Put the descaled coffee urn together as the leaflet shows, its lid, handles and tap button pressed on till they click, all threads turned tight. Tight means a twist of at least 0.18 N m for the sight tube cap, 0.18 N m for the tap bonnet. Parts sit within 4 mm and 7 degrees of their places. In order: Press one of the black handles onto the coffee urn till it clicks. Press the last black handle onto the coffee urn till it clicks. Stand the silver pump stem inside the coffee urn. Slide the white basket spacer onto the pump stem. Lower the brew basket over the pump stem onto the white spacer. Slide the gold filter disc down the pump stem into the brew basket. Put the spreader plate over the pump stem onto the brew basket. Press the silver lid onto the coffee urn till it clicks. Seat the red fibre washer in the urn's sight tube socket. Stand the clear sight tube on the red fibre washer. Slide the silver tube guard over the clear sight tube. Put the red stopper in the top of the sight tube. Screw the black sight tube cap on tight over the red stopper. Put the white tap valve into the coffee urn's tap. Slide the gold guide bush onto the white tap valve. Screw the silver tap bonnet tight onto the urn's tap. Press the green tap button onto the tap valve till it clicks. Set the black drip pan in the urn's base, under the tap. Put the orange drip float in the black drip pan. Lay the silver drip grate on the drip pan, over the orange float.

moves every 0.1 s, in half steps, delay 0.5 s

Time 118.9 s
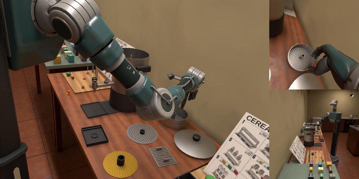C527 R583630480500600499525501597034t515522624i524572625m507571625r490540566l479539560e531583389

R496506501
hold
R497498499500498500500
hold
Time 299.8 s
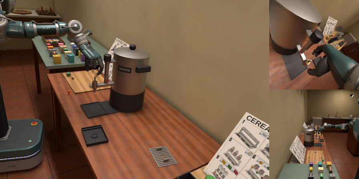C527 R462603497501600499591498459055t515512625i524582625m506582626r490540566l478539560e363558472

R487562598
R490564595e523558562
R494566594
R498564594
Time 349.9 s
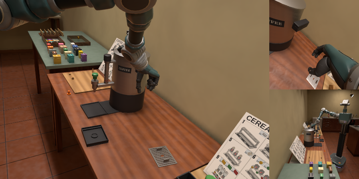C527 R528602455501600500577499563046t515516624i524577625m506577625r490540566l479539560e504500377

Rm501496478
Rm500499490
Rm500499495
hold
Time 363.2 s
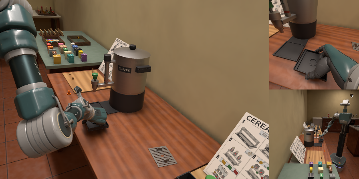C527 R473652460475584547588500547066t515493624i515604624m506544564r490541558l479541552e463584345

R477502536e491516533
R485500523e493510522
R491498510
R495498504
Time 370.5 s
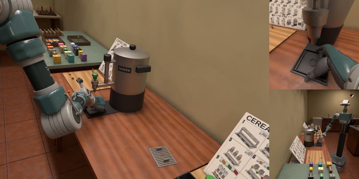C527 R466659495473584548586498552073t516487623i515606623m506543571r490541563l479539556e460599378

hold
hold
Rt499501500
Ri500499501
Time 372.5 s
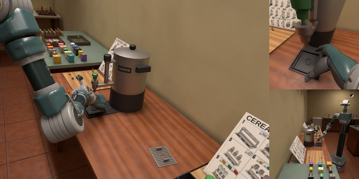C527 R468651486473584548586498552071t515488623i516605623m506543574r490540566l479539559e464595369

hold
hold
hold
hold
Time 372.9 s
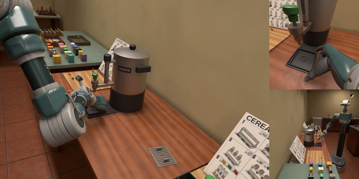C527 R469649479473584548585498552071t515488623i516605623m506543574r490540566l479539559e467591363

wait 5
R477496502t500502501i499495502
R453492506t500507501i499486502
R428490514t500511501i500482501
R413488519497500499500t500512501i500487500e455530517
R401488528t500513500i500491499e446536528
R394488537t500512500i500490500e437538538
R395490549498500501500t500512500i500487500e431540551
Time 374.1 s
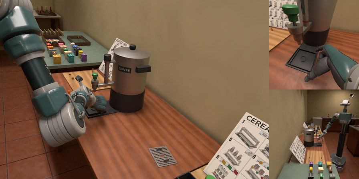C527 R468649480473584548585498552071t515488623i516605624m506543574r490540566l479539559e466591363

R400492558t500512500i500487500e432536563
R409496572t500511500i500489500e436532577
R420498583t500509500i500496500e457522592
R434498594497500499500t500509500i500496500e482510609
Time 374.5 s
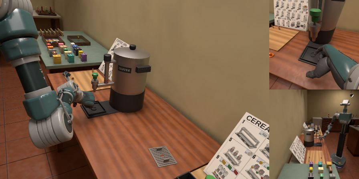C527 R452646483473584547586498552048t515502625i515587625m506543574r490540566l479539559e456598366

R452498601t500500499e508496621
R472498604t500506498i501490498m500500499r500500499l500500499e526484623
R490500600t500503500i500499500m500500501r500500501l500500501e522480611
R502508582t500505500i500497500m500501500r500499500l500500501e519476593
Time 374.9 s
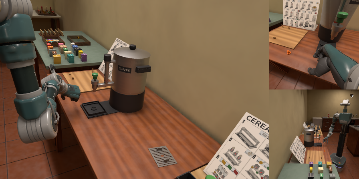C527 R432645495473585546586499552026t515516625i515572625m506543574r490540566l479539559e442605378

R504520563498500501500t501511498i501492498m500500498r500500498l500500498e510480569
R506526534t499501500i499502500m500500501r500499500l501500500e504488539
R500526513i499504501m500500501r500500501l500500501
R498518501t499495502l500500501
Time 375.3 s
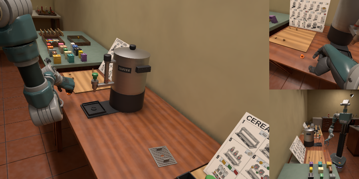C527 R421645515474585545586499551018t515522624i516567625m506543574r490541566l479539559e441606402

hold
R497502499
R499500498
hold
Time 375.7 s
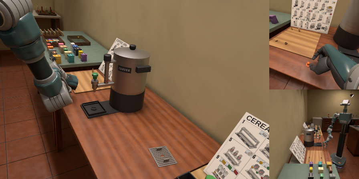C527 R422649529474586544586500551006t516531623i516560624m506543572r490540565l479539558e443602417

hold
R493506509
R488516519
R487526522500498500500
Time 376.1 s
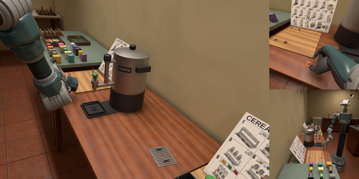C527 R423652529474586544586500551014t515526625i515567626m506544574r490540566l479539559e442602417

R491530516
R494528507
R496520499
R499510498
R499504498
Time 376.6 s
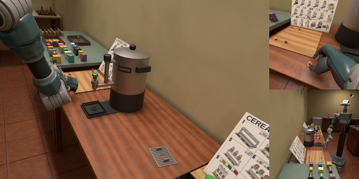C527 R422653531474586544586500551014t515526625i515567626m506544574r490540566l479539559e441602419

hold
hold
hold
Rt500505500i500496500
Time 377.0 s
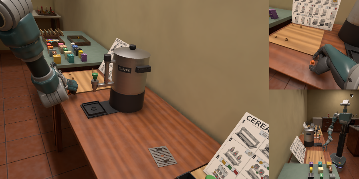C527 R421659534473586544586500552014t515526625i515567626m506544574r490540566l479539559e438601422

Rt500507500i500494500
Ri500494500
Rt500506500i500494500
Rt500505500i501494500
Rt500505500i501494500
Rt500502499
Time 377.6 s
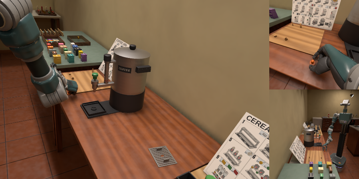C527 R421660534473586544586500552013t515527625i515567626m506544574r490540566l479539559e438601422

Rt501505498i501494498m500500499r500500499
R499496498t501508497i501492497m500500497r500500497l501500497
R499480498
R499462492t501510497i501492497m500500497r500500497
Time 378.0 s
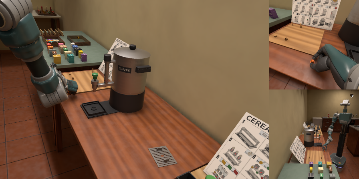C527 R421660534473586544586500552002t515534625i516560626m506544574r490540566l479539559e438601422

R502454470m500500497r500500497l500500498e526504471
R507458442t500509498m500500497r500500497l500500498e535508449
R510468417e540512428
R512478404m500500497r500500497l501501498e539512415
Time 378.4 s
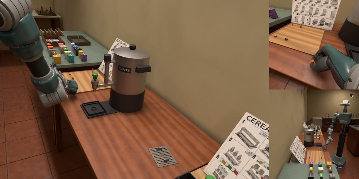C527 R421660534473586544586500552001t515535624i516558626m506544573r490540565l479539559e438601422

R513486397e541506408
R517488396e542500406
R525492395m500500497r500501499l500501499e544492405
R535494398e548482406
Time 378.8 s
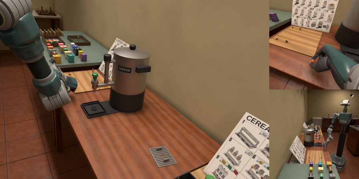C527 R421651528473586544586500552000t515535624i516558626m506544569r490540562l479539555e442602416

R546496404e554472410
R558496413t501509498r499501499l500500499e559464417
R571500425e565456427
R584504439e567448439
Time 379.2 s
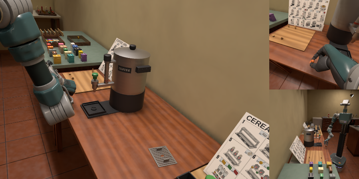C527 R425648507473586544586500552000t515535625i516558626m506544567r490540559l479540553e451604398

R596508459t501509497r500502499e568446458
R601510478e563448475
R603512496e555454493
R600514512e548462508
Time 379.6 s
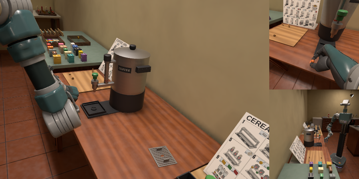C527 R434647488473586544585500552000t515535625i516558626m507544564r490541558l479541553e461599379

R581514530e533478526
R555512546e516496539
R516506554e498514546
R485502552e484524544
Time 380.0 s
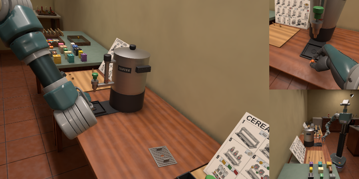C527 R453648479473586544585500552000t515536625i516558626m507544564r490542557l478541552e475588370

R474500539e483522534
R480500527e486516524
R488500513e492508514
R494500507e498502507
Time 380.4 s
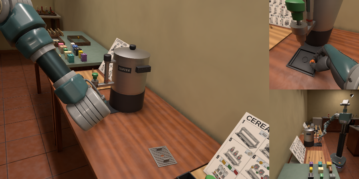C527 R470651485473586544585500552000t515536625i516558626m507544564r490543557l478541552e482584374

Re501500502
hold
hold
R497500499
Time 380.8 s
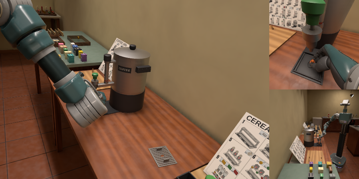C527 R467651493473586544585500552000t515536625i516558626m507544564r490543557l478541552e478588382

R497506499
R497510499
R496510499499500498500
R496510499
R497508499
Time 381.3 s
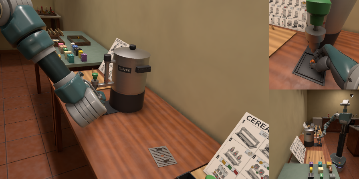C527 R467652494473586544585500552000t515536625i516558626m507544564r490543557l478541552e478588383

R499506498
R497506499
R497506499
R497506499
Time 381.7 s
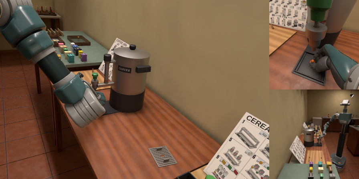C527 R466653494473586544585500552000t515536625i516558626m507544564r490543557l478541552e477589383

R499506498
hold
hold
hold
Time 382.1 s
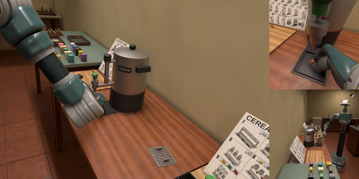C527 R466655494474586544585500552000t515536625i516558626m507544564r490543557l478541552e476590383

Rt501504499i501496499
R497498499t499500500i500499500
Rt500499500i500501500
Rt500498500i500502500
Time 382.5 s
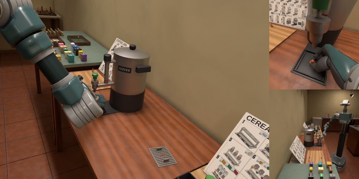C527 R466656494474586544585500552000t515536625i516558626m507544564r490543557l478541552e475590383

Rt500498500
Rt500497500i499503500
Rt500493500i499508500m500499503r500500502l500499502
Rt500488499i499513499m500499505r500498506l501498503
Rt501484499i500516499m500500504l500499505
Rt500482500i500518500m500500502r500500504
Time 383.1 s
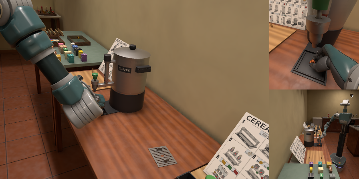C527 R466656494474586544585500552003t515534625i516559626m507544564r490543557l478541552e475590383

Rt500482500i500518500m500500505r500500502l500500502
Rt500482500i500518500m500500505r500500502l500500502
Rt500484500i500515500
Rt500488500i500511500r500500502
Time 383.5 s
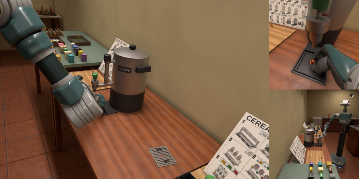C527 R466656494474586544585500552012t515527625i515567626m507543567r490542559l478540553e475590383

Rt500486499i500513499m500500501r500499501l501500501
Rt500484497i500515497r500499501l501500501
Rt500482496i500517496
Rt500480496i500519495l500500501
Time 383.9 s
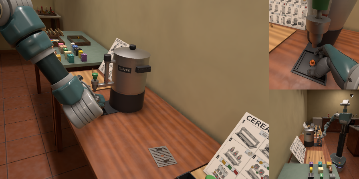C527 R466656494474586544585500552044t515507625i515588626m507543572r490541564l478539557e475590383

R501492496t499477495i500521494
R505476485t499475495i500523493
R507464466t499474494i500525492e529470470
R505460443t498482495e534462453
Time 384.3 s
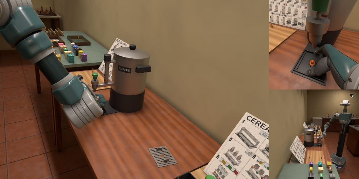C527 R466656494474586544585500552044t515506626i515588628m507543574r490540566l479539559e475590383

R498462426500502500500t500506502i500498500e529460438
R499466415500506500500t500512503i500492502e521458430
R510472417502512499500t500512503i499492502e513462431
R531484427502524499500e501474438
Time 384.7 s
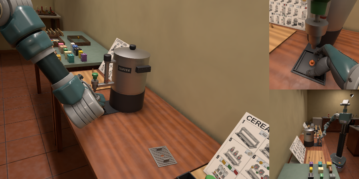C527 R467654494473586543585500552053t516499625i516592627m507543574r490540566l479539560e477589382

R548494438504534499500i500502499e489488447
R555498448504538499500
R555500452504538499500
R556502454504538499500
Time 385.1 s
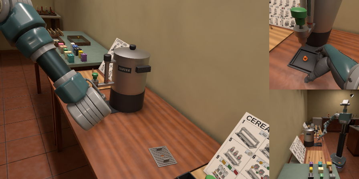C527 R467647480474586544586500551068t515488623i516601625m507543574r490540566l479539560e483581371

R557502453503540497500e475504473
R558502455503540497500e477506479
R559502457503540497500e478508480
R558504455504538499500e477510483
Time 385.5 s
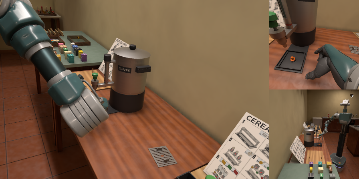C527 R476644467484585550595499532059t515495624i515594627m507543574r490540566l479539560e481578359

R558502455504538499500e478510487
R558500455503540497500e479512490
R557500458503540497500e480514497
R557502458504540499500e480514499
